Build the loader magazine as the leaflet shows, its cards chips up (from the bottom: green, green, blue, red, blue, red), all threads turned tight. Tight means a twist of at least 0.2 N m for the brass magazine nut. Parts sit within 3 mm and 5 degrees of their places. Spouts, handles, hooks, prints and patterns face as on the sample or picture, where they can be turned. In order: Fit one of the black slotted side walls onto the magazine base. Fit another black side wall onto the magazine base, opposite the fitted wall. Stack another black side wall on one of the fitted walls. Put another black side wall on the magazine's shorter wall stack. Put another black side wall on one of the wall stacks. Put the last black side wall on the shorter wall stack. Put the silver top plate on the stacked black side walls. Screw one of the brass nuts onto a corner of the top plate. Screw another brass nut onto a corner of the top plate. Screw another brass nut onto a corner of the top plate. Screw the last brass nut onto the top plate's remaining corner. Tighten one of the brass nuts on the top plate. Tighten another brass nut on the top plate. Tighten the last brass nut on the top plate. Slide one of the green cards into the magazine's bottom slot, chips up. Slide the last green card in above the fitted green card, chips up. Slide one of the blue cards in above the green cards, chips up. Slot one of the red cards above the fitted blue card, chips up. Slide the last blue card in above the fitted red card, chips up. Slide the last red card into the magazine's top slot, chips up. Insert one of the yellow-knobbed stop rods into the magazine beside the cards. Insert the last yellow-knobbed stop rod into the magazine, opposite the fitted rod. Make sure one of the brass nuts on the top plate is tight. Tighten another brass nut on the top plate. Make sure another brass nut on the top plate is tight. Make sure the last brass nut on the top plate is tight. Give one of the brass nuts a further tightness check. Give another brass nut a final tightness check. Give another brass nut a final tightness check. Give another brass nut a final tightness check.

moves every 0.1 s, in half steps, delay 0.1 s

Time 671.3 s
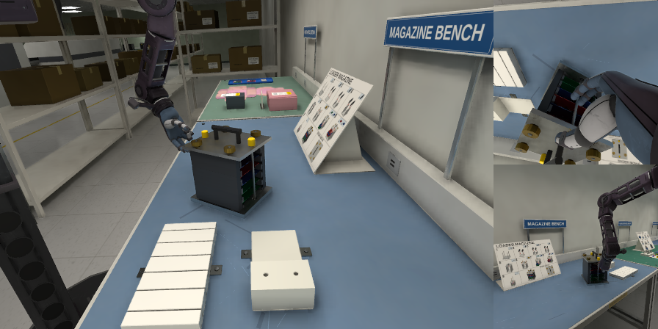C525 R458564428572512432499599516043t512511605i520566605m505567605r492533556l482533550e452476434

R507498495500500500500t500508500i500495500m500495500
R500498500t500503500i500497500m500496500
Ri500498500m500498500
Rt500501500i500499500
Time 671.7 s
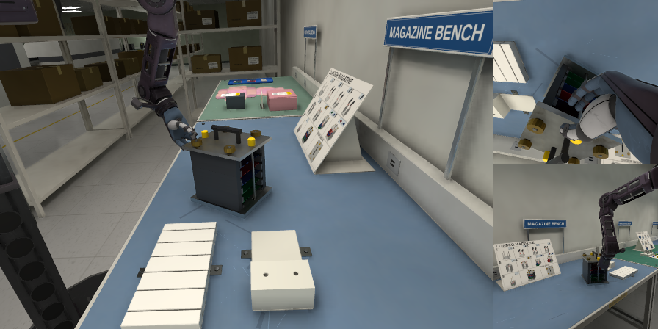C525 R460564427572512432499599516026t512520605i520558605m505559605r492533556l482533550e452476433

hold
hold
R505498497
R516498490500502500500
R523498485
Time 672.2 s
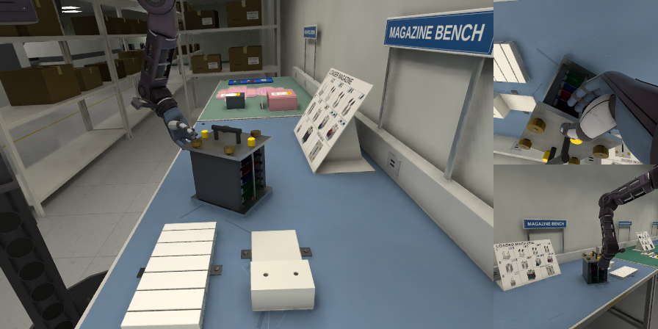C525 R461564426572512432499599516024t512520605i520558605m505558605r492533556l482533550e452476432

R524498484
R517500489
hold
hold
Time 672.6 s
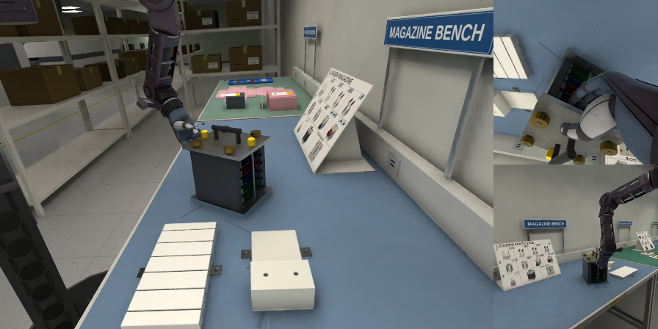C525 R465564423571512431499599516024t512520605i520558605m505558605r492533556l482533550e453475430

hold
R481498510t500506500i500495500m500495500
R468502520
R453518531498500506500t500505500i500495500m500495500
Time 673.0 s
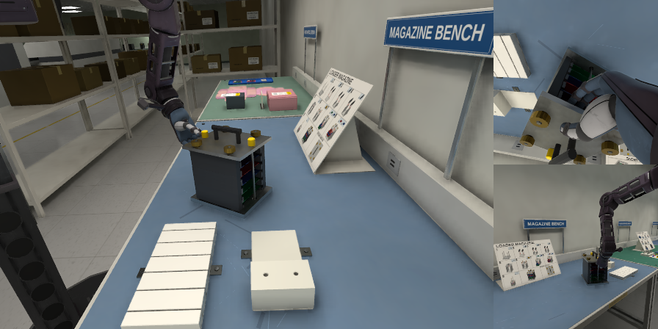C525 R464564424571512431499599516019t512523605i520555605m505556605r492533556l482533550e452475431

R452538532495502512500i500499500m500499500
R468560525493502518500t501506498i499497499m500497499r500500499l501500499
R491566511493502518500t500501500i500499500m500499500r499500500l501500500e475550508
R515548494496502515500t500504499i500498500m500498500r500500499l500500499e486536483
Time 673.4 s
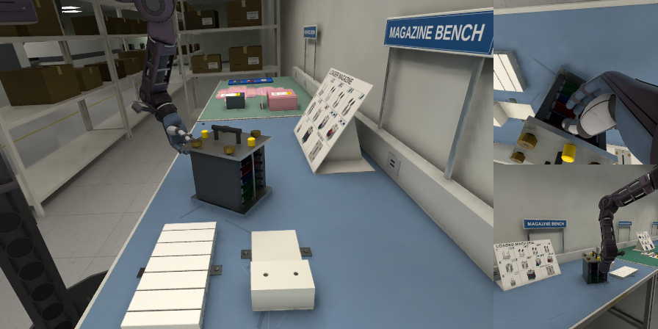C525 R457572429570515430492599513010t513529604i520551605m505552605r492533555l482533550e448484436

R523524485t500507498i500496499m500497499r500500498l500500498
R519504487t500499500i500501500m501500500r500501500l500500501
Rt500501500i500499500m500499500l500500501
Rt500504499i500498499m500497499r500501499l500500499
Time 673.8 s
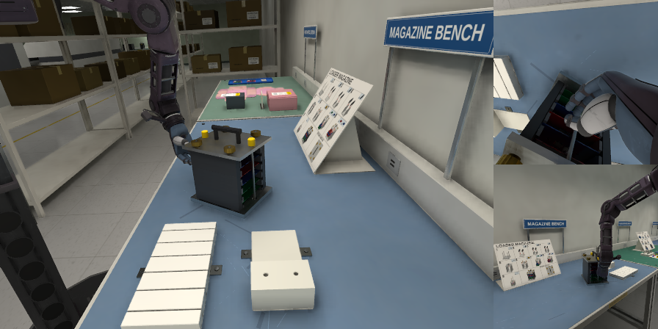C525 R460577427568518429487598512006t513531603i520550605m505550605r492534555l482533550e448485433

R497498500t501509497i499495498m500495498r500500497l501500498
Rt500496501i500501501m500501501r500499501l500500501
Rr500500502
Rr500500502
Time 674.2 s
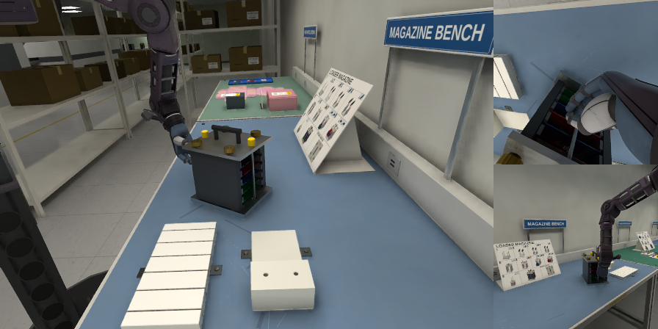C525 R460577427568518429487598512002t513534603i519548605m505548604r492534554l482533549e448485433

R500498500
hold
hold
hold
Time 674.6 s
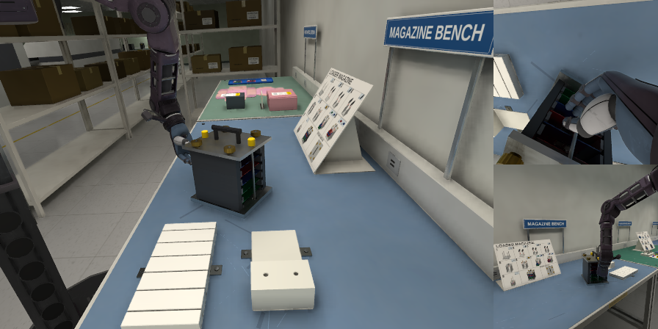C525 R460576427568518429487598512009t513528604i520550606m505550605r492534555l482533550e448485433

R508498494
R516498487e502500479
R524498484e503500471
R521500484e502502473
R515500489
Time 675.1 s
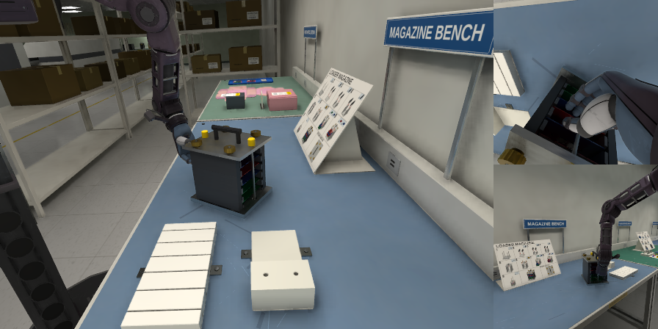C525 R464576425568518429487598512009t513528604i520550606m505550605r492534555l482533550e448485429

R504498495501500498500
R499498502
hold
hold
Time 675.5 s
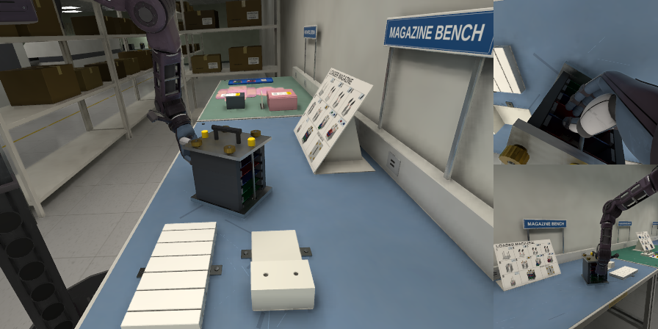C525 R465576424568518429487598512009t513528604i520550606m505550605r492534555l482533550e449485428

R485500508
R470500517
R456498528
R449498533
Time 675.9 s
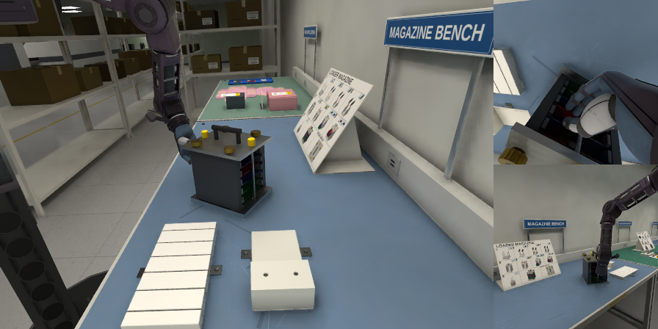C525 R462576426568518429487598512009t513528604i520550606m505550605r492534555l482533550e448486430

R450500531
R461500525
R476500513
hold
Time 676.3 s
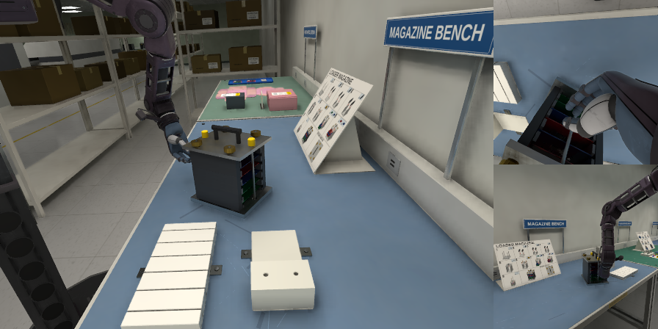C525 R454576431568518429487598512009t513528604i520550606m505550605r492534555l482533550e446488433

hold
hold
hold
R499498502t499496501i500506501m500498498
Rt499485502i499518502m499489487
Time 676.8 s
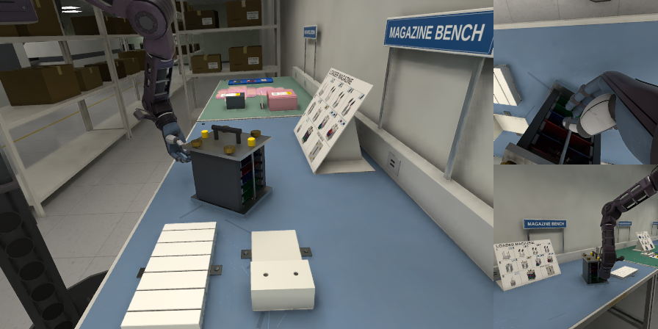C525 R454577431568518429487598512010t513528605i520551606m505550605r492534555l482533550e446488433

Rt500473502i497529501m499485472
Rt501469499i496529498m500490464
Ri496521496m501498472
Rt500486497i495510497
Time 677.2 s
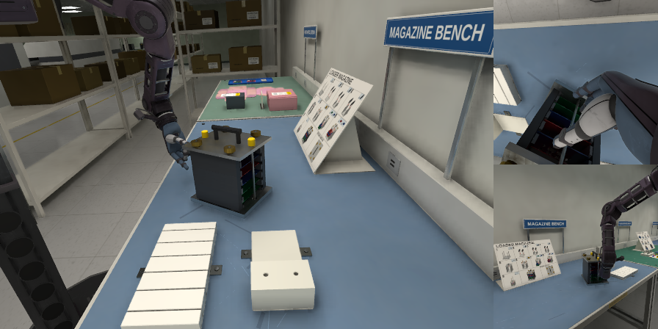C525 R454576431568518429487598512050t513497605i516584606m505535567r492534555l482533550e446488433

hold
Ri498502499
R496498502502500501500t500508501i500495501m500500499
R484488516509502508500t500515501i500489501
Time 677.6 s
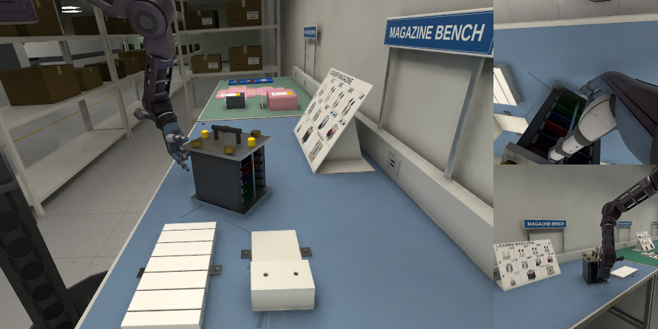C525 R454576431568518429487598513057t513492604i513587604m505537563r492534555l482533550e446488433

R467476533521506515500t500514501i500485501
R446460551536508525500t500511500i500487500
R432450565548510533500t500511500i500488500e531444460
R421442575556512539500t500503500i500497500l501500499e530440452
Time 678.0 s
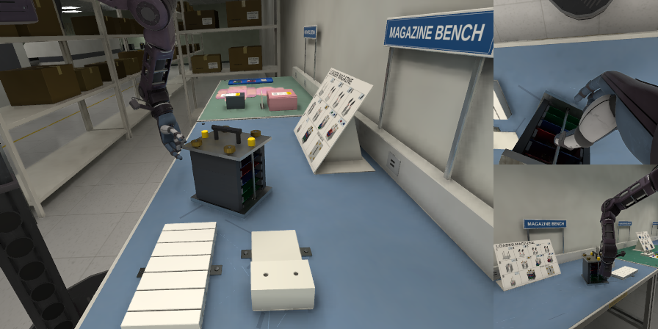C525 R445571440561541432474591533031t513509605i513569605m505537562r492534555l482533550e451481428

R416438581559514542500t500508499i500493500m500500499r500500499
R415438582560514543500t500502500i500496500m500500501r500500501
R415438582562514544500t500503500m500500501r500500501
R415440580562512544500t500503500i500496500m500500501r499500500
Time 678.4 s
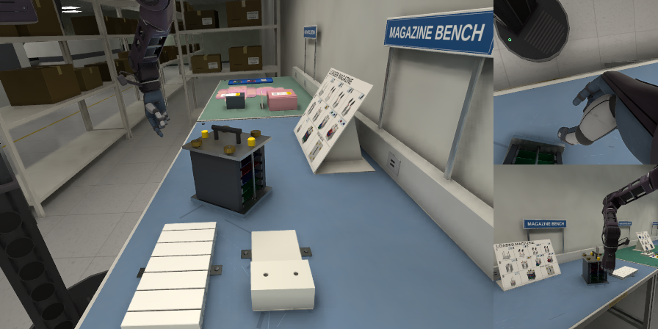C525 R429561456539578452457562566023t513514605i513564605m505536563r492534556l483533550e454473418

R416440578562512544500t501510498i501489498m500500498r500500498l500500499
R418444575559512542500t500501500i500501500m500500499r500500499l500500501
R425450570555512541500i500504500l500500501
R438460558544510532500t499495501i499506501m500500501r500500501
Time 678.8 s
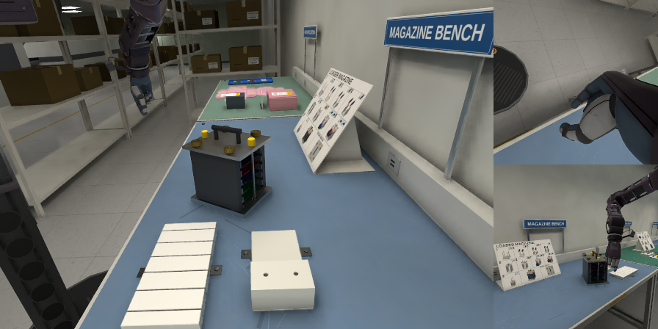C525 R413551471512598484452520585019t513517604i513562605m505536562r492534555l482533550e453473410

R454472542533508526500
R474484525520504514500t500499500
R488494511
hold
